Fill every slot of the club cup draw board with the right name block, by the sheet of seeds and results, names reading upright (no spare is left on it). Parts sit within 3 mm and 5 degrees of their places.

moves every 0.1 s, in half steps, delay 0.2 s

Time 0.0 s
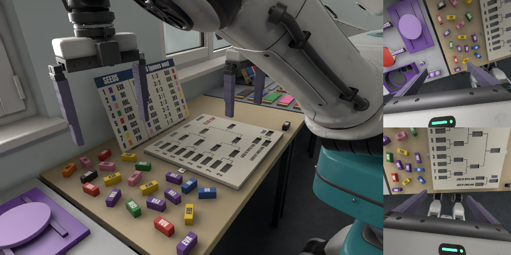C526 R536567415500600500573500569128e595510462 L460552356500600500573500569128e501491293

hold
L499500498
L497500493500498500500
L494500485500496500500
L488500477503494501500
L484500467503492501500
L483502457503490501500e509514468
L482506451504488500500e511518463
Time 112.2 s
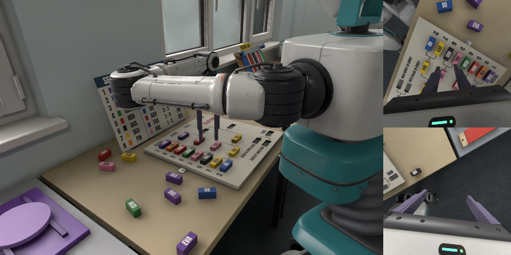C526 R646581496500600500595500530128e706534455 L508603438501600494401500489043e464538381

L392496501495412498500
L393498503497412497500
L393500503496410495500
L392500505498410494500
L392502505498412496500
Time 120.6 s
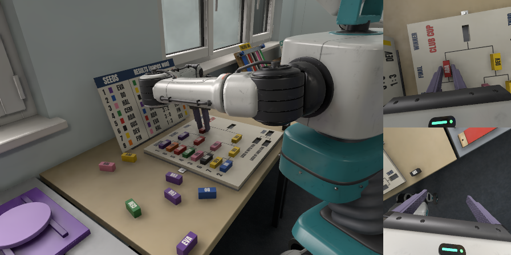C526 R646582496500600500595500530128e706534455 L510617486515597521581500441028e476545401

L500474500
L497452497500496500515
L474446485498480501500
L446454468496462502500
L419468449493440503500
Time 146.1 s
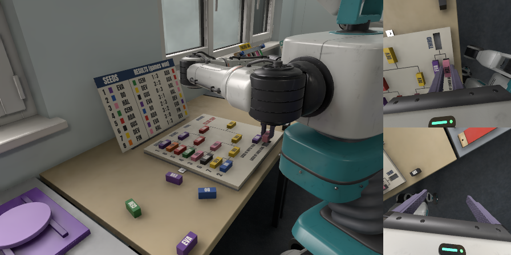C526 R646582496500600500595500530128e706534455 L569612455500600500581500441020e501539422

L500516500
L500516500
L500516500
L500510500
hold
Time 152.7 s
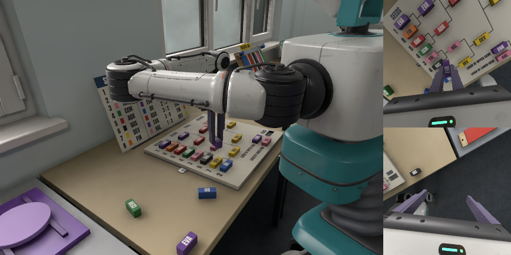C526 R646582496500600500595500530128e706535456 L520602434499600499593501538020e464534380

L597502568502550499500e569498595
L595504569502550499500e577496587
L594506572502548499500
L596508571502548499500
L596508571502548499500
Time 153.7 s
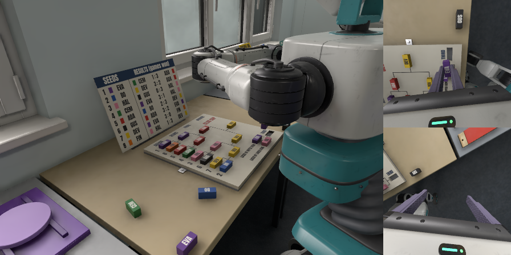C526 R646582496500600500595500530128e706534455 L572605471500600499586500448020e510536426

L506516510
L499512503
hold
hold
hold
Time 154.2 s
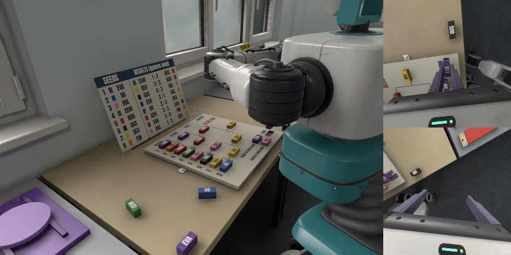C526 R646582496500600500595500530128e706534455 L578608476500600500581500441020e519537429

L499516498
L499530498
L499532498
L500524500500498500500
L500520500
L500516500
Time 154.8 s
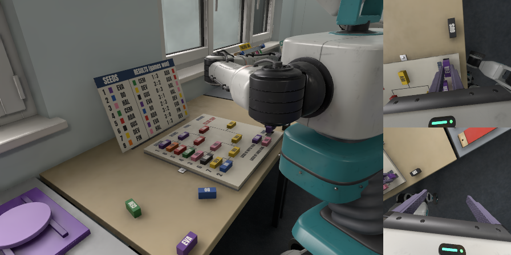C526 R646582496500600500595500530128e706534455 L578613475500600500581500441020e519540429

L500516500
L500516500
L500510500
hold
hold
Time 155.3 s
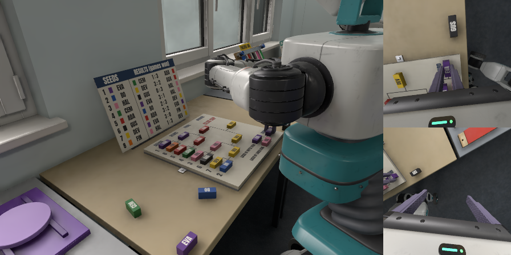C526 R646582496500600500595500530128e706534455 L578618475500600500581500441020e519543429

L500500500500500500510
L500500500500500500508
hold
hold
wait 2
L500486500
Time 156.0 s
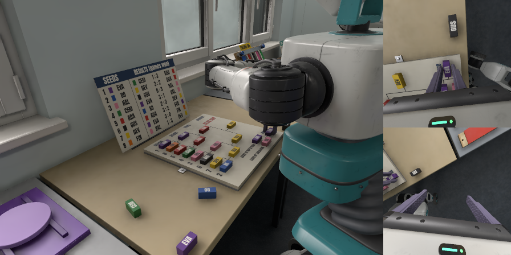C526 R646582496500600500595500530128e706534455 L578618475500600500581500442028e519543429

L500462500
L488442492e479464496
L467430477e455456490
L440438460500500500540e425464477
L419462445498500501540e410480466
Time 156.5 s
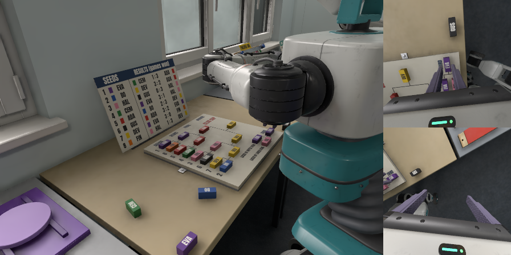C526 R646581496500600500595500530128e706533455 L576608474500600500581500442028e517539428

L409480436498500501540e398490451
L404490434498500501540e401494443
L404492434498500501540
L405496431498500501540
L405490431497502499533
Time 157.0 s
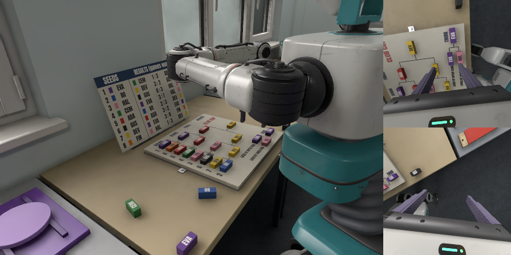C526 R646582496500600500595500530128e706534455 L553600458500600501581501442084e493533417

L404480434
L404472434496500502500
L404472434e440486401
L405470433e448482394
L404470434
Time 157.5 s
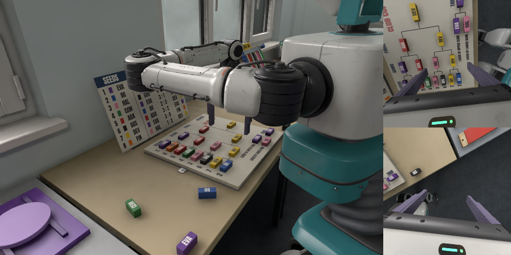C526 R646582496500600500595500530128e706534455 L527595440500600501581500441128e471532394

L404470434
L404470434
L404470434
L405470433
L415474440
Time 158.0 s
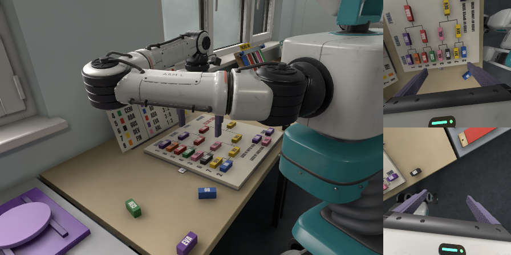C526 R646582496500600500595500530128e706534455 L501586422500600500581500441128e460530363

L434480456
L459488474
L483496490
L497500497
hold
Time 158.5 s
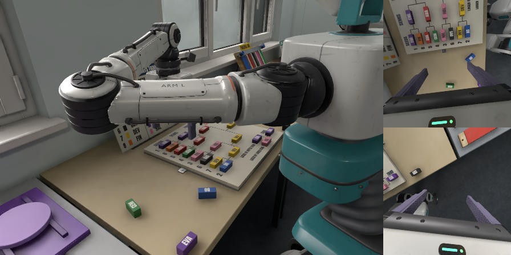C526 R646582496500600500595500530128e706534455 L483581409500600500581500441128e460532340

L500500500
hold
hold
hold
hold
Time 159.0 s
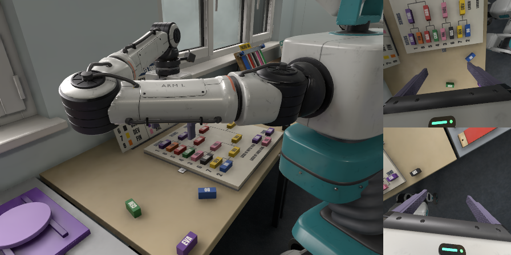C526 R646582496500600500595500530128e706534455 L483581409500600500581500441128e460532340

hold
hold
hold
hold
hold
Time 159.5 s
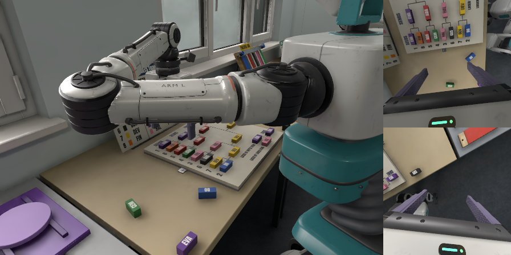C526 R646582496500600500595500530128e706534455 L483581409500600500581500441128e460532340

done
